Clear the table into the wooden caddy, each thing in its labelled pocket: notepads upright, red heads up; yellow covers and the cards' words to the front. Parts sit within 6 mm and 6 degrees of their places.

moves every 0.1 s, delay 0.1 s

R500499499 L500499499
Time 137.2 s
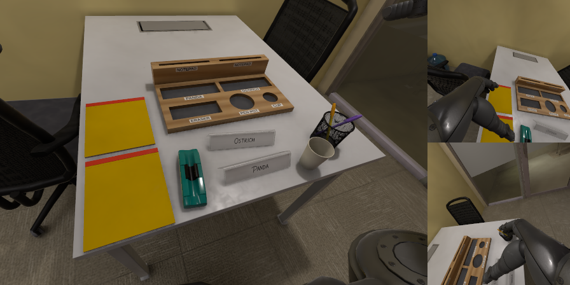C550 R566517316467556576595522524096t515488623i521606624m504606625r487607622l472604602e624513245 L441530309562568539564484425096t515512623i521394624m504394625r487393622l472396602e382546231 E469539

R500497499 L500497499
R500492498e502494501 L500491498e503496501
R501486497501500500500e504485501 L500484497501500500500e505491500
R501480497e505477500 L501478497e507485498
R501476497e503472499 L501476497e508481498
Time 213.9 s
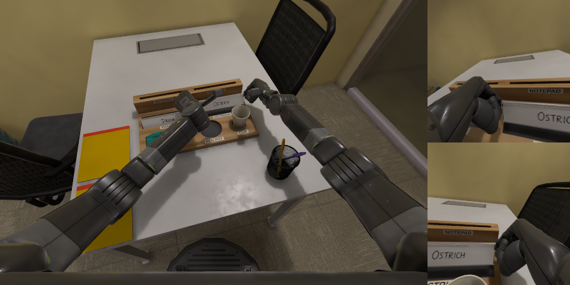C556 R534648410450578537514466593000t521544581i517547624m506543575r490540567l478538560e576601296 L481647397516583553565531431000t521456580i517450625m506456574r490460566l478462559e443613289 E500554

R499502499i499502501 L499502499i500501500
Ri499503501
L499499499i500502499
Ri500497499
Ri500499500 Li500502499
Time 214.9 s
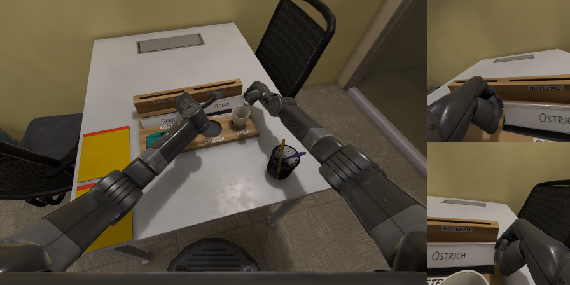C556 R534649410450578537514466593000t521544581i517548625m506543575r490540567l478538560e575600297 L481649397516583553565531431000t521456580i517452624m506456574r490460566l478462559e444613289 E500554

Li500503499
Li500502499
hold
Li500503499
Ri500499499 Li500502500
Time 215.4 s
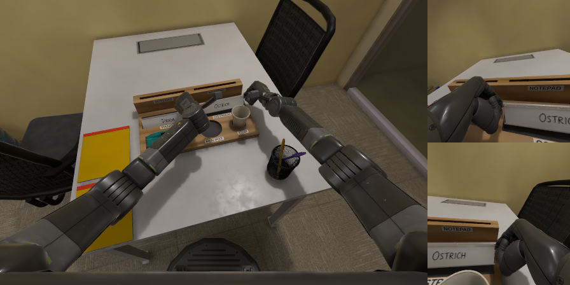C556 R534649410450578537514466593000t521544581i517548625m506543575r490540567l478538560e575600297 L481649397516583553565531431000t521456580i517452624m506456574r490460566l478462559e444613289 E500554

Li500503499
Li500501500
R499500499i499503501 L499500499
R498502498i499504501 L498502499i500499500
R497504498i501497499 L497505500
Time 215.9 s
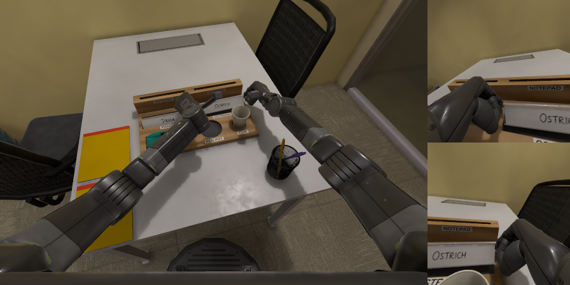C556 R534650411450578537514466593000t521544581i517550625m506543575r490540567l478538560e575600298 L481649397516583553565531431000t521456580i517453624m506456574r490460566l478462559e444613289 E500554

R498507498i501494498 L497507500i500499500
R499506497i501493497 L499506498i499498501
R500504495i500499499 L500505495i499497501
R501502493i500499500 L501502492i499499500
R502500492 L501501491i500503499
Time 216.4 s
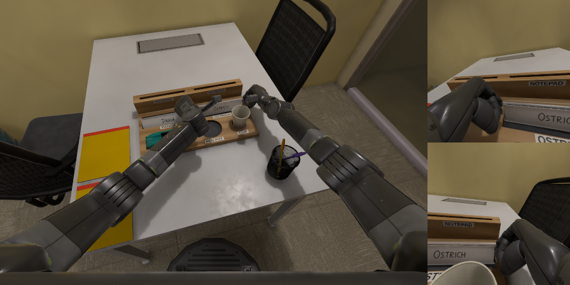C556 R534653409450578537514466593000t521544581i518546623m506543575r490540567l478538560e574600298 L481652396516583553565531431000t521456580i517450625m506456574r490460566l478462559e444614288 E500554

R501500494i501493498 L501502493
R500501497i501494497 L500503497
R498503500i501494497 L499504501
R498504502 L499504503
R499504503i500499499 L499503503
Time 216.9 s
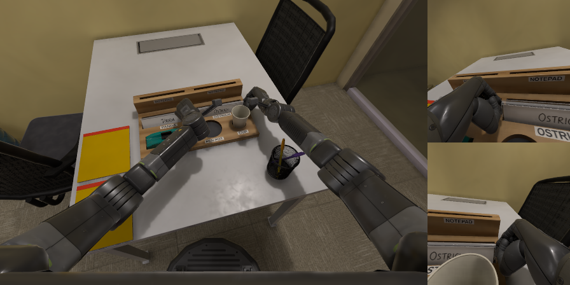C556 R534655408450578537514466593000t521544581i519540621m506543575r490540567l478538560e575602296 L481654395516583553565531431000t521456580i517453624m506456574r490460566l478462559e444615287 E500554

R500502503 L498502503
R502500502 L498501502
R503499502i500501501 L499499501
R506496502i500501501 L498496499
R506493501i499505503 L497494499
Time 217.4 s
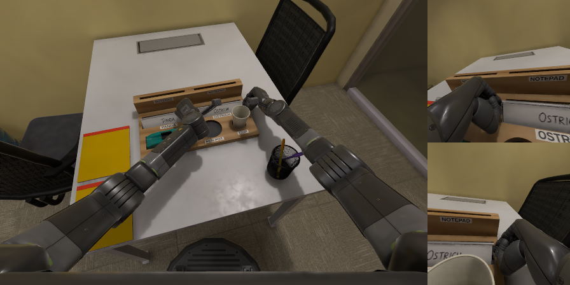C556 R535656410450578537514466593000t521544581i519540621m506543575r490540567l478538560e570601298 L481655396516583553565531431000t521456580i517453624m506456574r490460566l478462559e445614288 E500554

R505491500501500499500i499507503 L496493499
R503492499i499506502 L497493499
R502495499 L498495498
Ri499502501
hold
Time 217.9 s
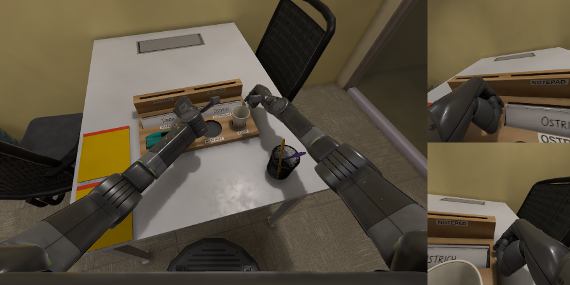C556 R537654411450578537514465593000t521544580i518546624m506543575r490540567l478538560e573600298 L479653396516583553565531431000t521456580i517453624m506456574r490460566l478462559e443614288 E500554

hold
hold
R499493499e508493503 L499494499
R499488498 L499489499
R502484497 L500484498499501501500e494497503
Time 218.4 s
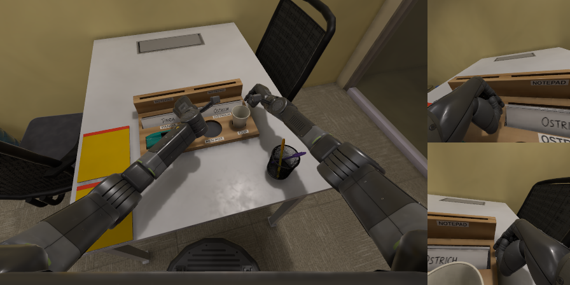C556 R537652411450578537514465593000t521544581i517548624m506543575r490540567l478538560e574599299 L479652396516583553565531431000t521456580i517453624m506456574r490460566l478462559e443614288 E500554

R502483494500499500500 L501481497499502502500e493497503
R505480490500499499500 L504479494498505503500e492497502
R511479482501499497500 L509479488495509505500e490497502
R521480474503499495500 L516480483492515508500
R529484466505499493500 L522484478490520510500
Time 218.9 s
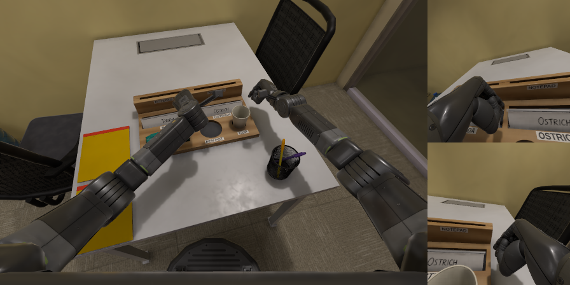C556 R541643406452579537512464592000t521544581i517548624m506543575r490540567l478538560e585600294 L482642392516587547556531423000t521456580i517453624m506456574r490460566l478462559e439613288 E500554

R532488460505498491500 L527488476489524512500
R533491458505497491500 L528491475489526513500
R533492458505497491500 L527492475491527513500
R533493457505497491500 L527492475492528512500e491488511
R533493457505497492500 L526492475493528512500
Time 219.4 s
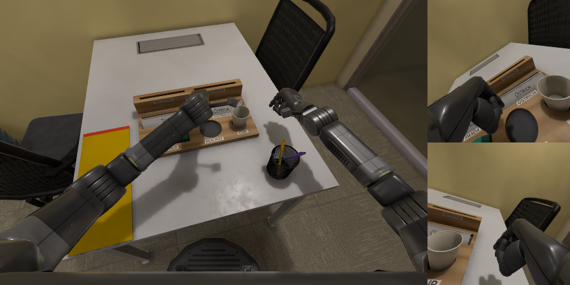C556 R559639386464582543502454589000t521544581i517548624m506543575r490540567l478538560e604605273 L496638379510596524510523403000t521456580i517453624m506456574r490460566l478462559e434610292 E500554

R533493457505497492500 L525492475494528511500
R534493457505498491500 L525493475496529510500
R534493458505498491500 L525493475497530509500
R534493458505498491500 L524493476498530509500
R533493458505497491500 L524493476500530508500
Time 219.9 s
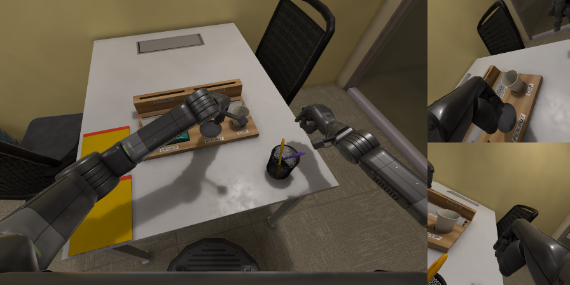C556 R577635364475583550491447584000t521544581i517548624m506543575r490540567l478538560e620599250 L509635366500599514456512411000t521456580i517453624m506456574r490460566l478462559e431604297 E500554

R532493460504497492500 L524493476501530508500
R527494465504498493500 L523493476501530507500e501485512
R522495472503499494500 L524493476502531506500
R516497480502499496500 L522494476503530505500
R509498489501499497500 L522494476504530504500
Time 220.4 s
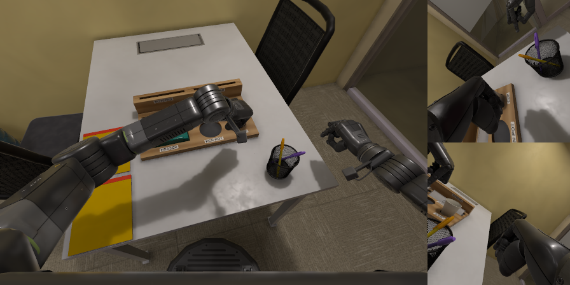C556 R592632346484582555481443580000t521544581i517548624m506543575r490540567l478538560e628588230 L522631354495598518415505448000t521456580i517453624m506456574r490460566l478462559e431597303 E500554

L522494477505530504500
R500499499 L521494477506531503500
L520494477506530501500
L520494477507531500500
L520494477507531500500
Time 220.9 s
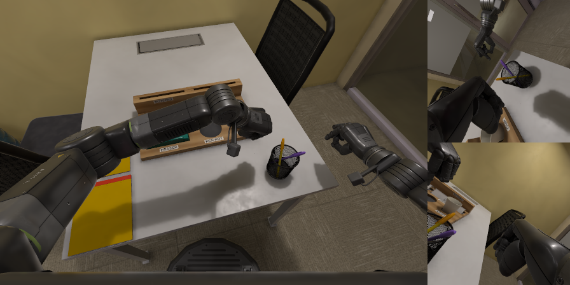C556 R594632344485582555479443579000t521544581i517548624m506543575r490540567l478538560e629586227 L533629342503596529400503500000t521456580i517453624m506456574r490460566l478462559e434592306 E500554

L520494477508530499500
L520494477508530498500
L519496479508529497500
L519498481507528496500
L518501484507525496500
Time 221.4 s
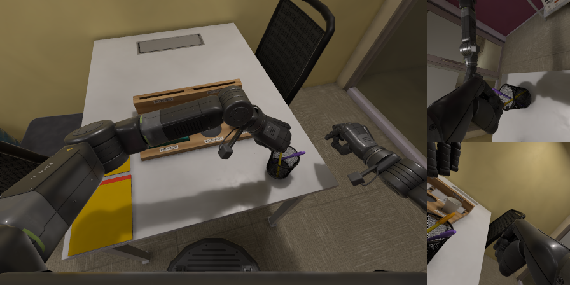C556 R594632344485582555479443579000t521544581i517548624m506543575r490540567l478538560e629586227 L545626330524590536415502552000t521456580i517453624m506456574r490460566l478462559e439589309 E500554

L515505490505519497500
L511508495504512498500
L507508499502506499500
L504507501
L501503501500501500500
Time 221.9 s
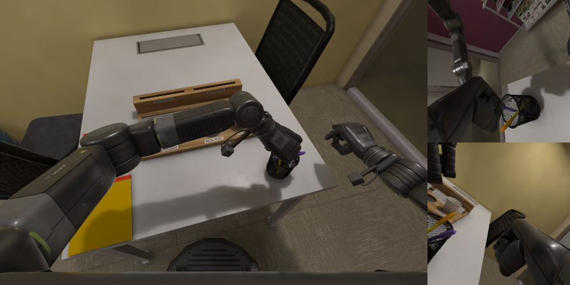C556 R594632344485582555479443579000t521544581i517548624m506543575r490540567l478538560e628586227 L552629327536587534430500572000t521456580i517453624m506456574r490460566l478462559e446591308 E500554

hold
hold
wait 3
R498498499 L499499501
hold
hold
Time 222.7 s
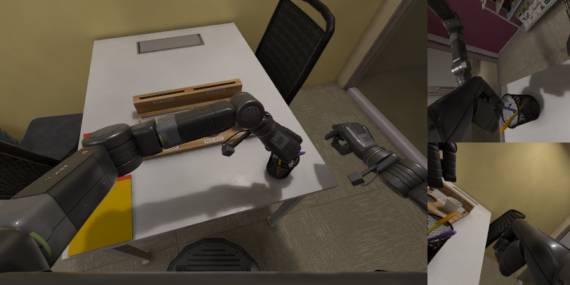C556 R594632344485582555479443579000t521544581i517548624m506543575r490540567l478538560e628586227 L552630327536587534431500572000t521456580i517453624m506456574r490460566l478462559e447591308 E500554

hold
Lt500500502i499495502
Lt497502517i498475505m500498509r499500505l500500501
Lt496521537i499448500m498477533r498494525l500500514
Lt496551538i502432486m497439539r497458547l497483539
Lt496574510i506443478m498425523r498420535l493442540
Li505469483m500437500r499419510l490419511
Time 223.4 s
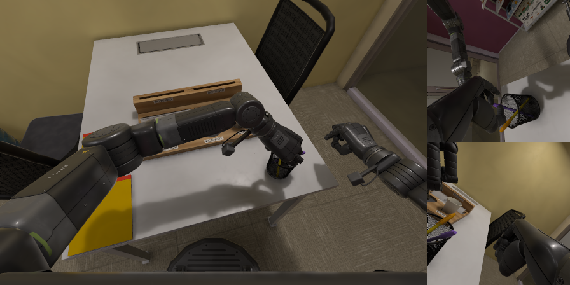C556 R594632344485582555479443579000t521544581i517548624m506543575r490540567l478538560e628586227 L552630327536587534431500572044t517476617i516402625m504433609r489451596l477461578e447591308 E500554

Lt497531485i503488491l495436487
Lt500510491m501488494r500483492l499471483
Lm500497498r500495496l501491491
Lt501502497r500498498l500496495
L499502501t500494506i500506505m500506505r500505505l502503503
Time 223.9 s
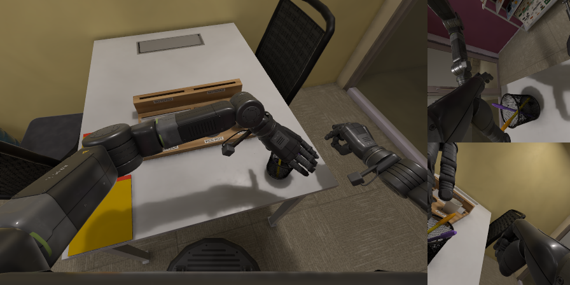C556 R594632344485582555479443579000t521544581i517548624m506543575r490540567l478538560e628586227 L552630327536587534431500572096t515535607i521370607m504370608r487370605l470379587e447591308 E500554

L501507503t500488509i500511509m500511509r500512510l502507508
L505514505t500489509i500512510m500512510r500512510
L509523509t500491506i500512509m500512509r500513509l501508508e515504496
L511527510i500506504m500506504r500505504l500505504e518500498
L511526510t500496502i500506503m500506503r500505503l500505504e518497499
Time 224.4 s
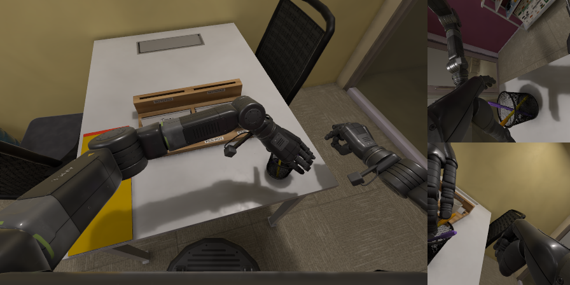C556 R594632344485582555479443579000t521544581i517548624m506543575r490540567l478538560e629586227 L555636330536587534431500572096t515524617i521383618m504383619r488383616l472385594e450593307 E500554

L509521509t500497502l500503502e516496500
L505514506t500497502i500504502m500502501e511497500
L502507503t500491502i500510503m500506501e506498500
L500502501t500503498i501500500m500500501e503499499
Lt500501499i500497499m500499500e502499500
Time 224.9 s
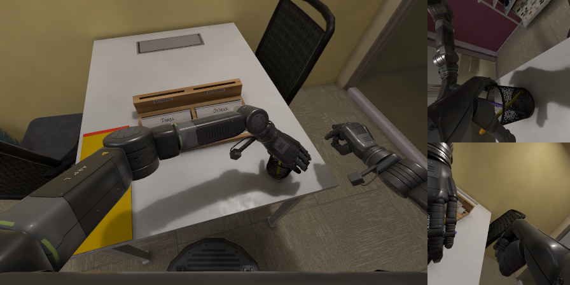C556 R593632344485582555479443579000t521544581i517548624m506543575r490540567l478538560e628586227 L559646333536587534431500572096t515516621i521392622m504389622r488388619l472391599e457591306 E500554

hold
Lt500499501
Lt500497502i500504502m500505502r500505503l500505504
Lt500496503i500504503m500505503
Lt500496502i500504502r500506502
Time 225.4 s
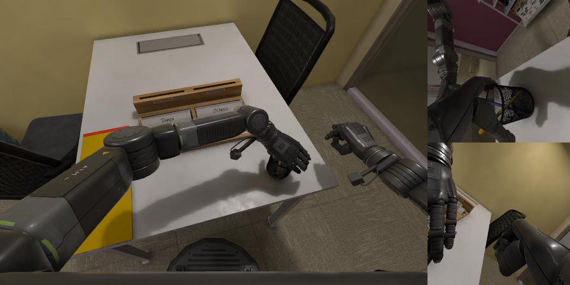C556 R593632344485582555479443579000t521544581i517548624m506543575r490540567l478538560e628586227 L559646334536587534431500572096t515516621i521391622m504391624r488390620l472393600e457591306 E500554

Lt500495502i500504502m500504501r500506501l500504503
Lt500498500i501500500m500505500r500505500
Lt500499500i500499500m500505500r500505500
Lm500505500r500504500
Lt500501499m500505500r500505500
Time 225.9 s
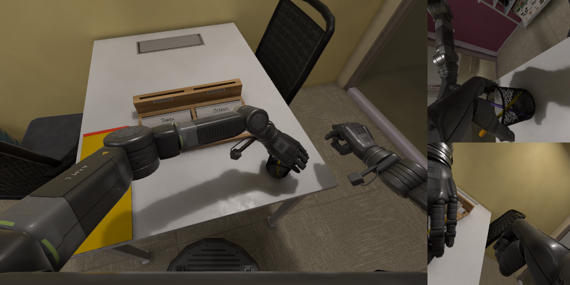C556 R593632344485582555479443579000t521544581i517548624m506543575r490540567l478538560e628586227 L559646334536587534431500572096t515513622i521393624m504398625r488399622l472398604e457591307 E500554

Lm500505500r500505500
Lt500502500m500505500r500505500
Lt500503499m500505500r500505500l500496498
Lm500505500r500505500
Lt500499500i500501500m500501500r500499500
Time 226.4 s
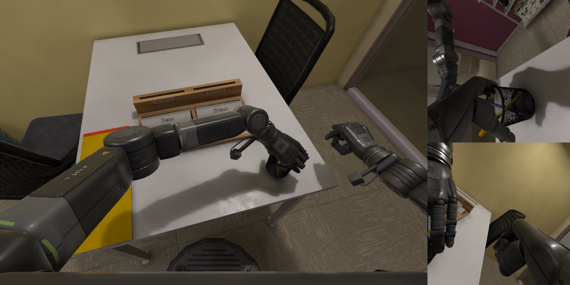C556 R593632344485582555479443579000t521544581i517548624m506543575r490540567l478538560e628586227 L559646334536587534431500572096t515516621i521392624m504406625r488407622l472396603e457591306 E500554

Lt500492503i500505502m500501500
Lt500487504i500506502m500502500l500501500
Lt501483504i500506502m500503500l500501501
Lt502486504m500504500l500499500
Lt502484504i500511503m500510500r500504500l500498499
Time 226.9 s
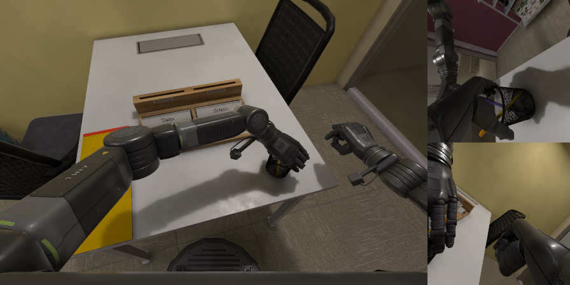C556 R593632344485582555479443579000t521544581i517548624m506543575r490540567l478538560e628586227 L559646334536587534431500572093t514509623i521396625m504406625r488405622l472395602e457591306 E500554

Lt501485504r500505500l501500500
Ll500501501
Li499509502m500508499
L499499500
L499495500
L497489500500498499500
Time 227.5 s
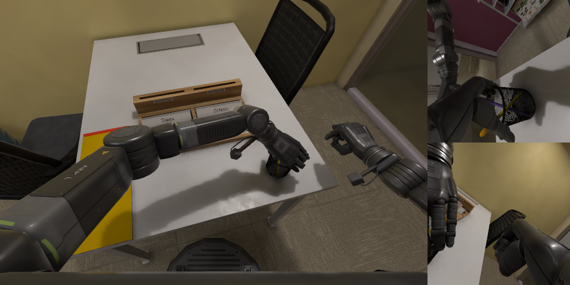C556 R594632344485582555479443579000t521544581i517548624m506543575r490540567l478538560e628586227 L559646334536587535431500572096t514515622i521397625m504407625r488410622l472396603e457591307 E500554

L491482501500495499500
L483478502500491499500
L474477504500486500500
L469480507500482500500
L465484510500479500500
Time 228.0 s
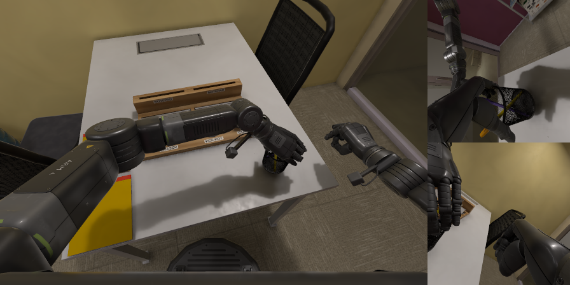C556 R593632344485582555479443579000t521544581i517548624m506543575r490540567l478538560e628586227 L552638335531587539422500563096t515515622i521397625m504408625r488410622l472396603e447587310 E500554

L464488513500477499500
L465492515499477499500
L466494517499477500500
L467495520500476500500
L469495521500476500500
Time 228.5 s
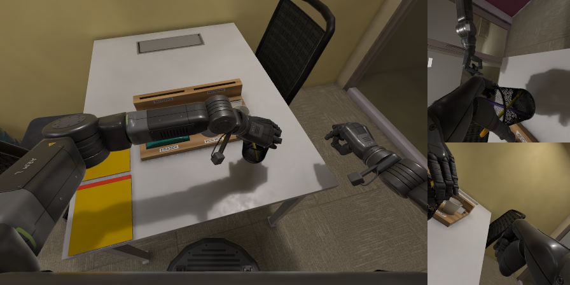C556 R594632344485582555479443579000t521544581i517548624m506543575r490540567l478538560e629586227 L534632343514587548404501527096t515515622i521397625m504408625r488410622l472396603e429586309 E500554

L469495522500476500500e487503495
L469495523500477500500
L469495523500477500500
L470495523500477501500
L471494525500476501500
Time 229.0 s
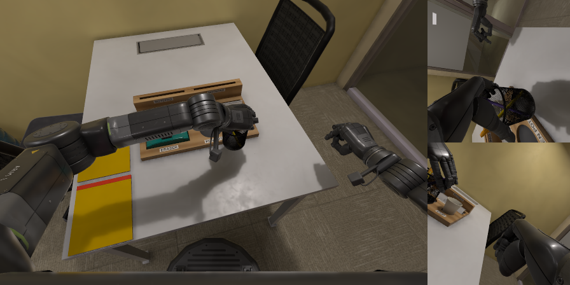C556 R594632344485582555479443579000t521544581i517548624m506543575r490540567l478538560e629586227 L517630355493587549401501485096t515515622i521397625m504408625r488410622l472396603e422588306 E500554

L472496528500476500500
L474499530500477500500
L477503531500478500500
L480508530500480500500
L485513525501484500500
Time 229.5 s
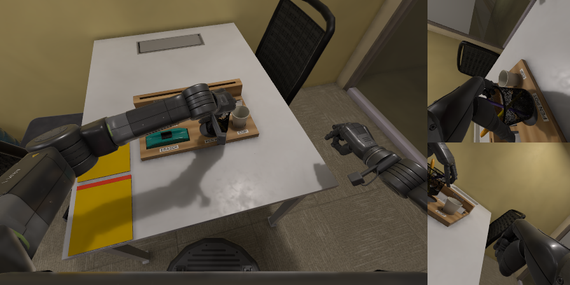C556 R594632344485582555479443579000t521544581i517548624m506543575r490540567l478538560e629586227 L503629370473587542416500446096t515515622i521397625m504408625r488410622l472396603e423590306 E500554

L489515517501489500500
L494514510501493500500
L496510504
L499505501
L500502499500500500500
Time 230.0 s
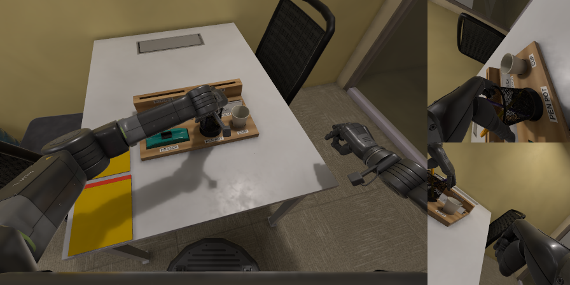C556 R594632344485582555479443579000t521544581i517548624m506543575r490540567l478538560e629586227 L498637378466587536428500431096t515515622i521397625m504408625r488410622l472396603e428593305 E500554

L500500499
Lt499480505i499508502m501507500l500499500
hold
L499499499
L499500497499500500500l500501501
